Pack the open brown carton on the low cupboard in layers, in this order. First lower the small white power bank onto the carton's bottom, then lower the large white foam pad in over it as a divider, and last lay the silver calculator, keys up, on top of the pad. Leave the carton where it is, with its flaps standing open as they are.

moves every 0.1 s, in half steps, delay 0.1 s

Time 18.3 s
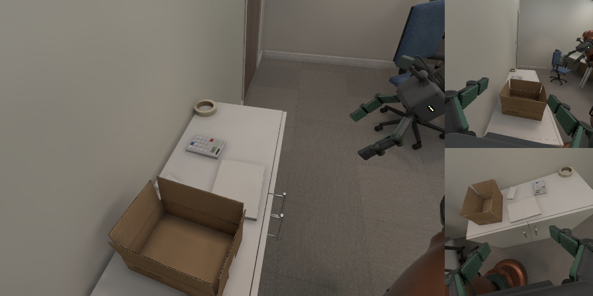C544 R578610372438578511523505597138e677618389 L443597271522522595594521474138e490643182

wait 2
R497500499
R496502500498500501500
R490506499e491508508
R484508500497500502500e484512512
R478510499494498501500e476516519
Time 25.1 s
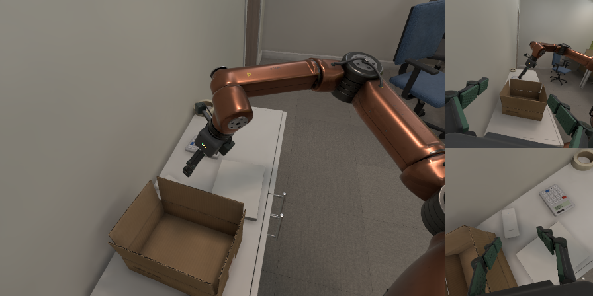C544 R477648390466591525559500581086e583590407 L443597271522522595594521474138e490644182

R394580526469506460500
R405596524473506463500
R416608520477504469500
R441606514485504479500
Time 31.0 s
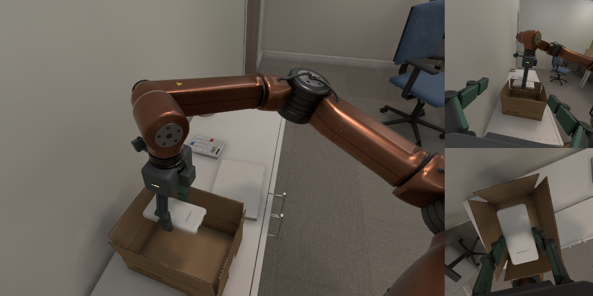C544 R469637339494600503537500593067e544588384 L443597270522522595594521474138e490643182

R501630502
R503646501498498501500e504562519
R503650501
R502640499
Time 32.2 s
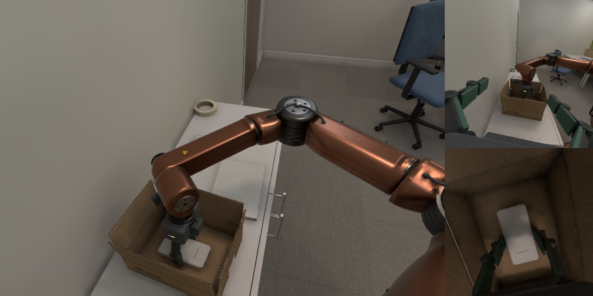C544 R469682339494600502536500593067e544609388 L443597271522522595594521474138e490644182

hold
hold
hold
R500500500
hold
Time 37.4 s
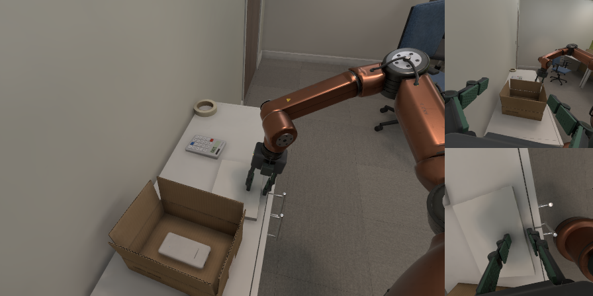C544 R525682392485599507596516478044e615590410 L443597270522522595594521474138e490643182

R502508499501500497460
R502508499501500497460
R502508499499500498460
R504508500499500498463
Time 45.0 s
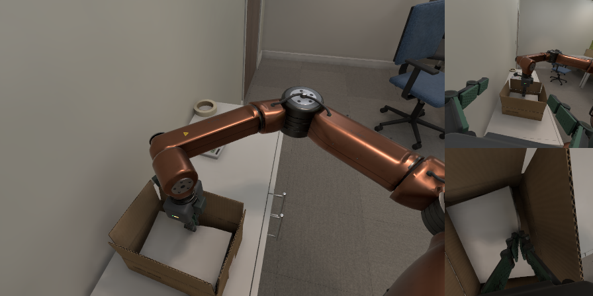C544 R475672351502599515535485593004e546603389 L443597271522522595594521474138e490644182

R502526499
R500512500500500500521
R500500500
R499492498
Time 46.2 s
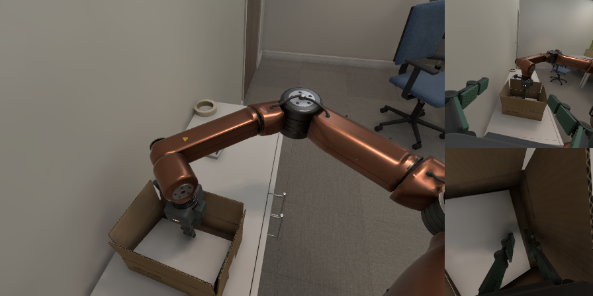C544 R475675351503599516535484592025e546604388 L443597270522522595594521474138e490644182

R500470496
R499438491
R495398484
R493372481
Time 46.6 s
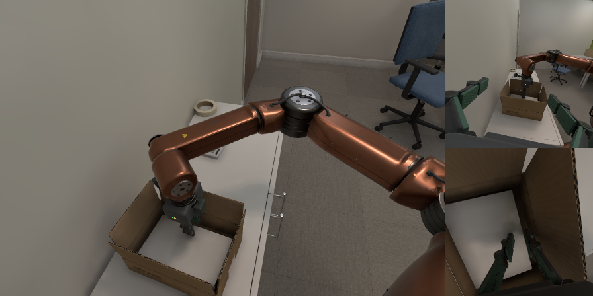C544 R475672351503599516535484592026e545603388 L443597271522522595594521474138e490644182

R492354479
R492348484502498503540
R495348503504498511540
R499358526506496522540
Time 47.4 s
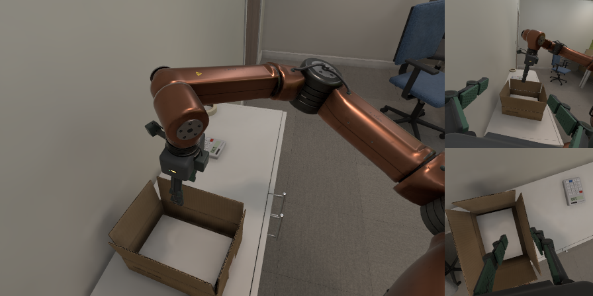C544 R473632356485597520535486593065e552585390 L443597270522522595594521474138e490644182

R512490621515494552540
R514502629515496552540
R516514637513496548540e660510565
R518524643511496545534e657512553
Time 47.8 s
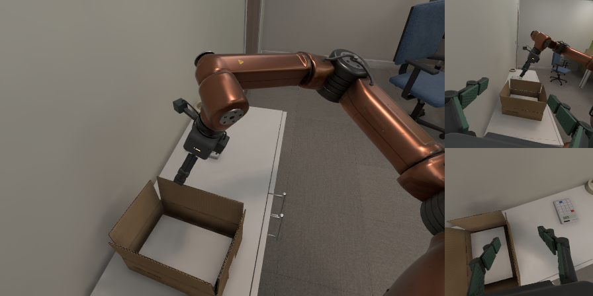C544 R475631374460588526536489593100e571586401 L443597270522522595594521474138e490644182

R519536645508496537500e649506539
R521546644505498532500e633510528
R521556644503500524500e613508518
R521564641500500519500
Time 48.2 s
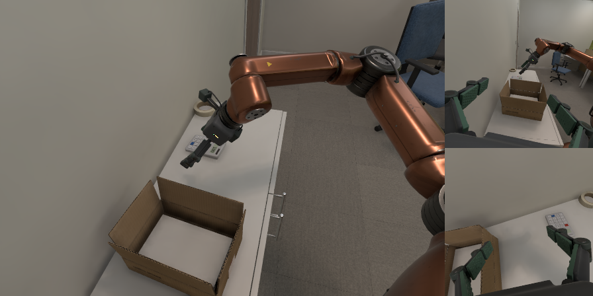C544 R477636395443577529536492593130e593587408 L443597271522522595594521474138e490644182

R520572639498500513500
R521576637496500509500
R522580634496502505500
R521584632495502503500
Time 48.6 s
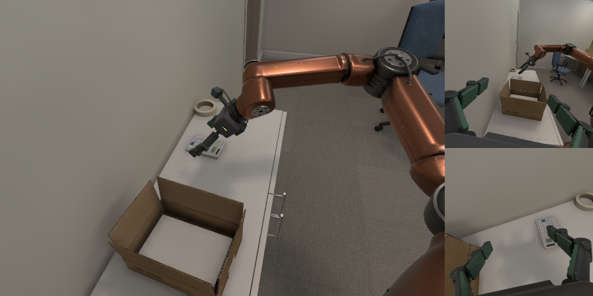C544 R480647416438574528537495593130e606589410 L443597271522522595594521474138e490643182

R521586632
R519588629496502500500
R511594619496502500500
R501596607
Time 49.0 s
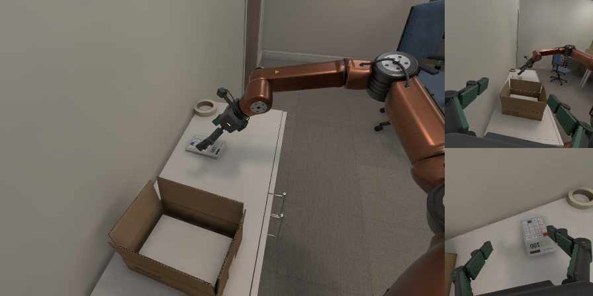C544 R483658433438574526537498593130e609592410 L443597271522522595594521474138e490643182

R490590581497502502500
R487578557
R488554530
hold
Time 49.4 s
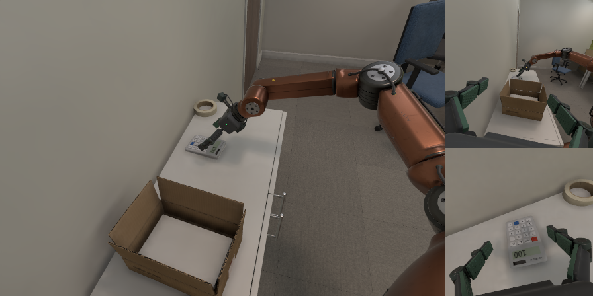C544 R482673448438575525538500593130e605599412 L443597271522522595594521474138e490644182

hold
hold
hold
R496514500
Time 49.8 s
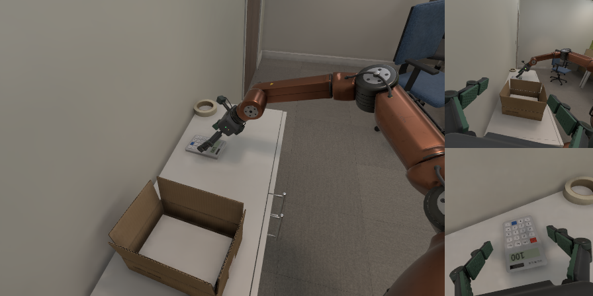C544 R481676449438574525538500592130e603602412 L443597271522522595594521474138e490643182

R492530502e482508501
R489544504e475518501
R488546507
R490540506
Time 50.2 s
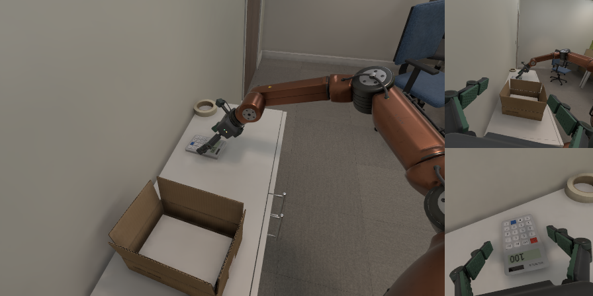C544 R480680449438574525538500592130e602603412 L443597271522522595594521474138e490643182

R491532505500502500500
R495520503
hold
hold
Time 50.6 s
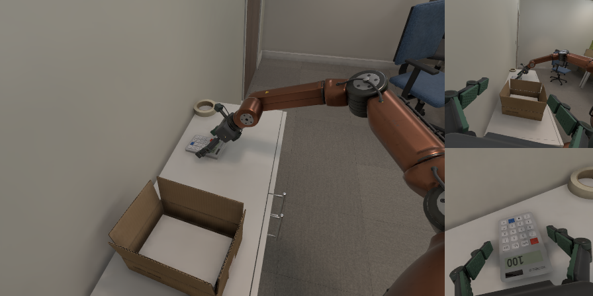C544 R479684450438575525539500592130e599606412 L443597271522522595594521474138e490644182

R500502500500500500460
hold
hold
hold
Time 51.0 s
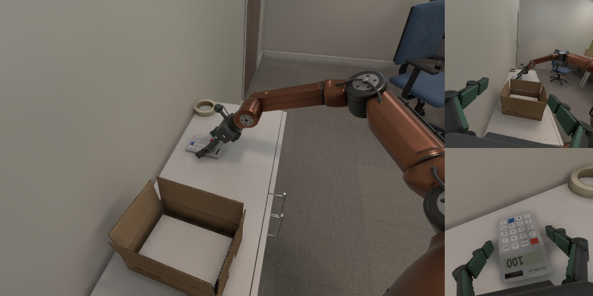C544 R479685450438575526539500592123e598606412 L443597271522522595594521474138e490644182

hold
R502498499
hold
hold
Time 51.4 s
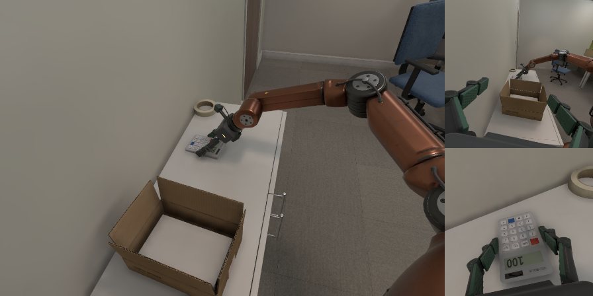C544 R479685450438574526539500592099e598606412 L443597271522522595594521474138e490644182

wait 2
R500468500
R501436497
R498394485
R496370465
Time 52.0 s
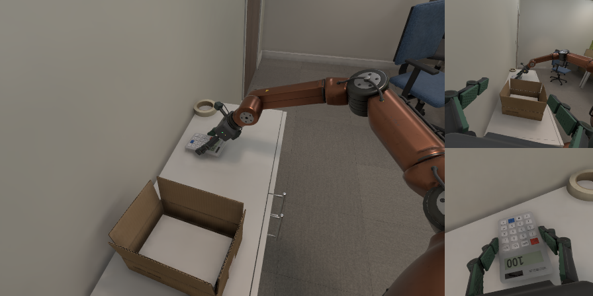C544 R479683450438574526539500592099e599605412 L443597271522522595594521474138e490644182

R491368433
R487376408
R486390387
R485398376500498500500
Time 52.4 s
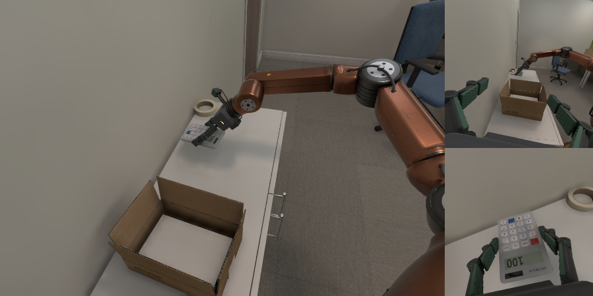C544 R477662441438574526539500592099e602597411 L443597271522522595594521474138e490644182

R483404370
R482410364
R482416360
R481424355e464474491
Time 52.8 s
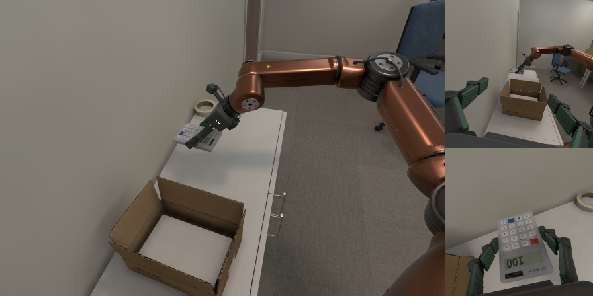C544 R475648422438574525538500592099e603592410 L443597271522522595594521474138e490644182

R479436352
R480446349502498499500
R479456345
R480466342
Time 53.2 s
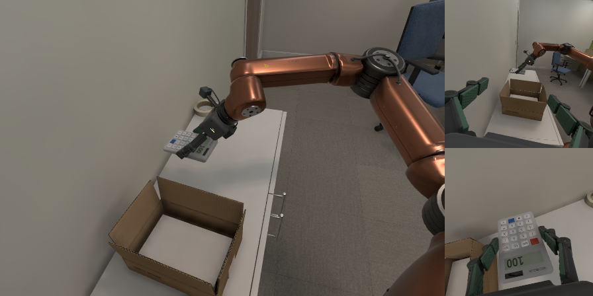C544 R472640403438574525538500592099e597588409 L443597271522522595594521474138e490643182

R479474340500498500500
R479484340e408492475
R478490338e399490467
R478496338
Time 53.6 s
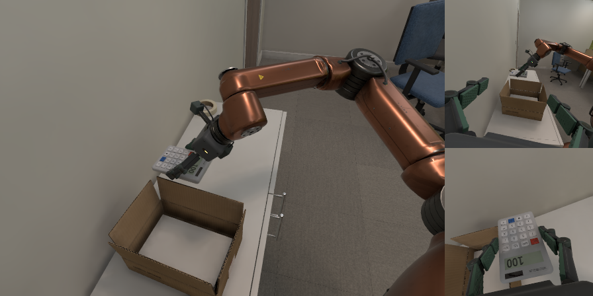C544 R468635376438574525537500593099e585588407 L443597271522522595594521474138e490643182

R479500340
R481504346500498500500
R485504365
R489502388
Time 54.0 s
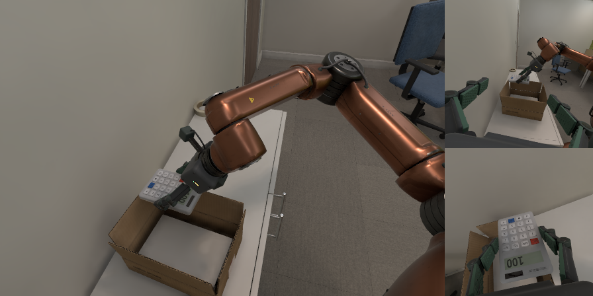C544 R465635353438574525537500593099e568587400 L443597271522522595594521474138e490644182

R493502425
hold
hold
hold
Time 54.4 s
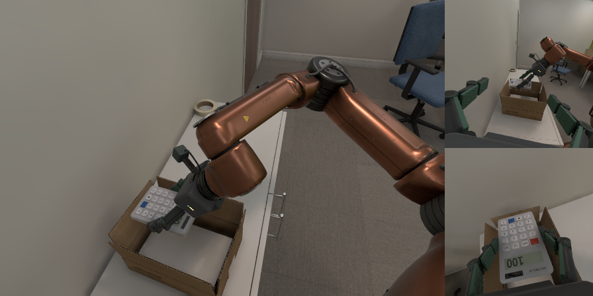C544 R463636341438574525536500593099e558587394 L443597270522522595594521474138e490644182

hold
hold
R502524499
R502550499e497514502
R502588499
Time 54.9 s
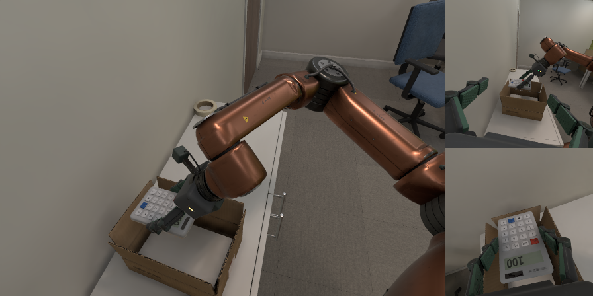C544 R463636341438574524536500593099e557587394 L443597270522522595594521474138e490644182

R500610500
R502624499
R502626499
R503616501
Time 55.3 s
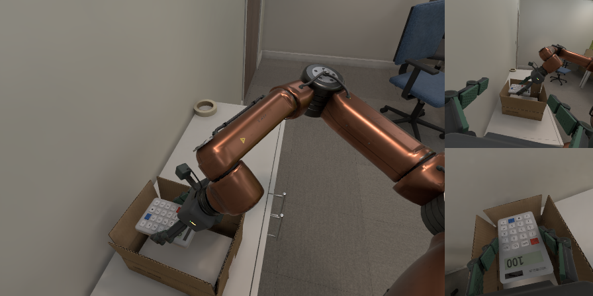C544 R463650341438574525536500593099e556593395 L443597270522522595594521474138e490644182

R503604501e487548498
R504586500e489538497
R503572498e492530498
R502554499
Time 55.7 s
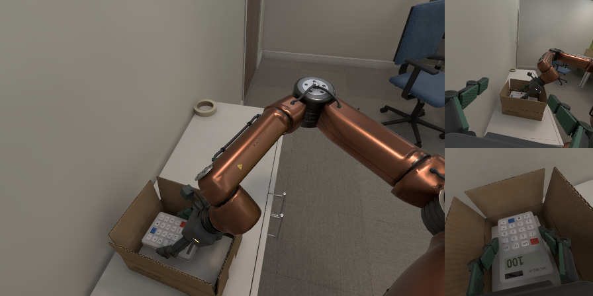C544 R463667341438574525536500593099e554601395 L443597271522522595594521474138e490644182

R502538499
R502524499
hold
hold
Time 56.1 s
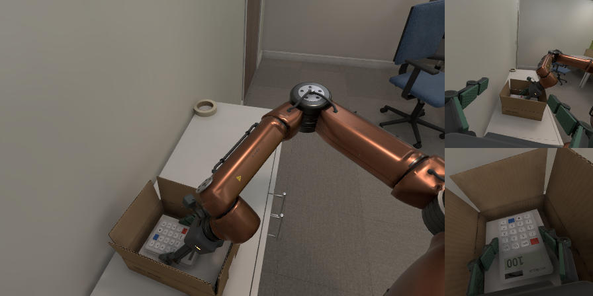C544 R463674341438574524536500593099e553604394 L443597270522522595594521474138e490643182

hold
hold
hold
R500500500500500500514
hold
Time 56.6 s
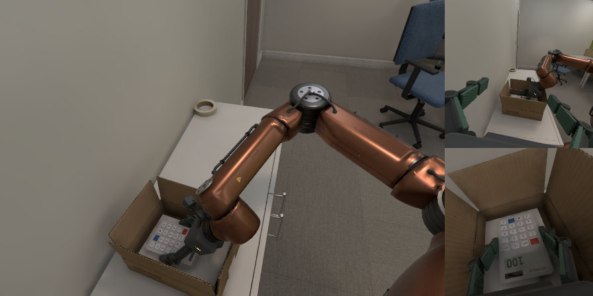C544 R463675341438574524536500593099e553604394 L443597271522522595594521474138e490643182

R500500500
hold
hold
hold
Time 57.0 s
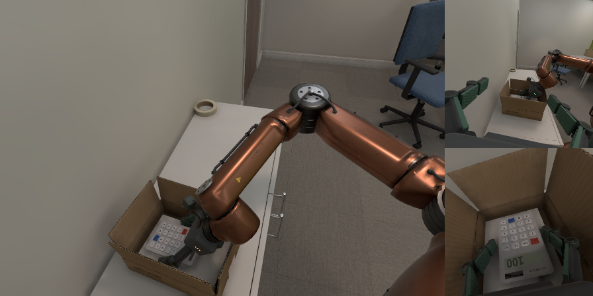C544 R463675341438574524536500593113e553604394 L443597270522522595594521474138e490643182

R500482500
R500454500
R500414500
R502380499
R502358499e516432500
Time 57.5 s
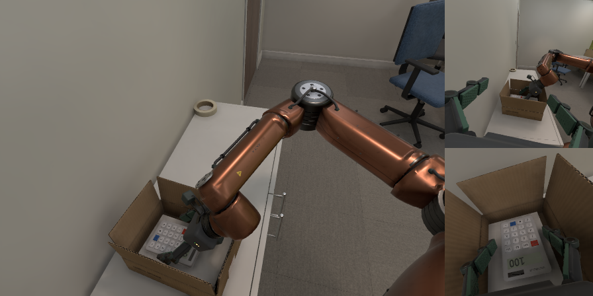C544 R463668341438574524536500593113e554602395 L443597271522522595594521474138e490643182

R503346501e522422501
R512344504500496500525
R530348515501492502500
R556364527501482506500
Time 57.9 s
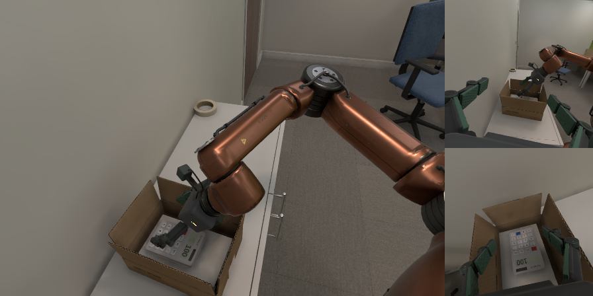C544 R463649341438574524536500593114e557592395 L443597270522522595594521474138e490643182

R584390543502474508500
R607414555503464512500
R626434562503458512500
R631448564502456515500
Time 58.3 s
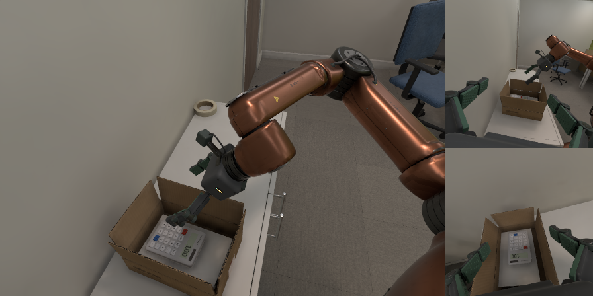C544 R475629347432571516523500597138e573584402 L443597270522522595594521474138e490643182

R631458564501458513500
R617464556500462512500
R597470545501468509500
R568478532500478507500
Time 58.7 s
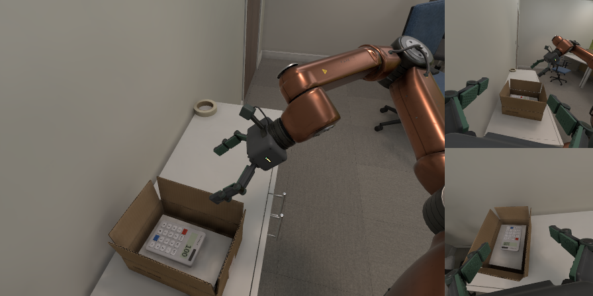C544 R494623356425566501502500600138e610581408 L443597271522522595594521474138e490643182

R537486520e583496483
R517494509499494503500
hold
hold
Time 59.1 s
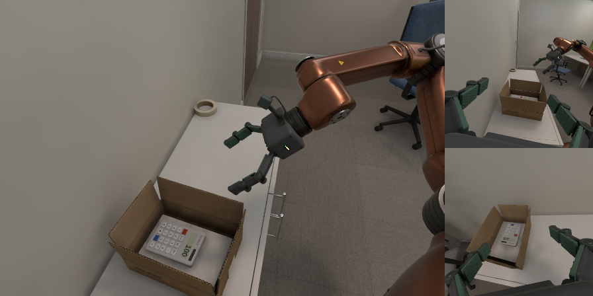C544 R501621359424564496494500600138e627580405 L443597271522522595594521474138e490644182

hold
hold
hold
hold
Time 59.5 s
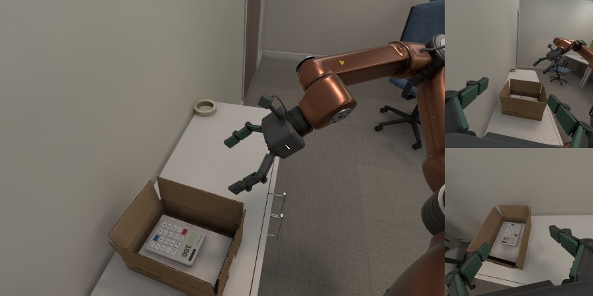C544 R501621359423564495494500600138e628580405 L443597271522522595594521474138e489644183

hold
hold
hold
hold
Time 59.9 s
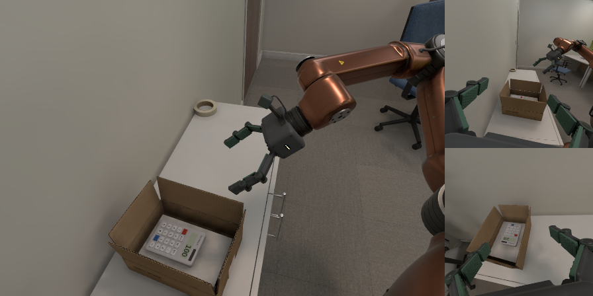C544 R501621359423564495494500600138e628580405 L443597271522522595594521474138e490644182

hold
hold
hold
hold
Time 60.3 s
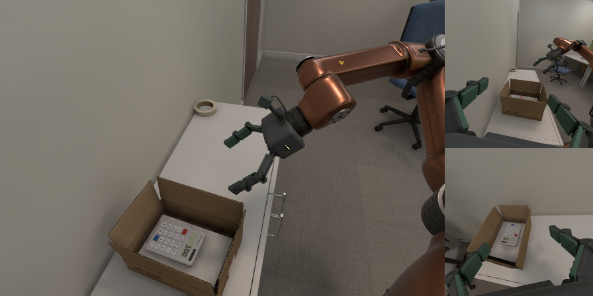C544 R501621359423564495494500600138e628580405 L443597271522522595594521474138e490644182

done
